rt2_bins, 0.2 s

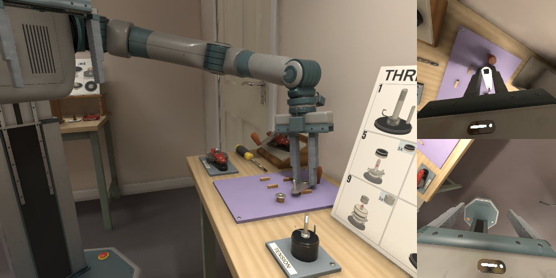R 442 -23 286, 0 0 -100, 0 -100 0, 128. L 758 382 20, 14 -11 -98, 99 -1 14, 29. Base. Camera 958 -209 289, -64 73 -26, 76 65 -4

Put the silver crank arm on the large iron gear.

0 128 128 128 128 128 128 0 128 128 128 128 128 128 218 128 128 128
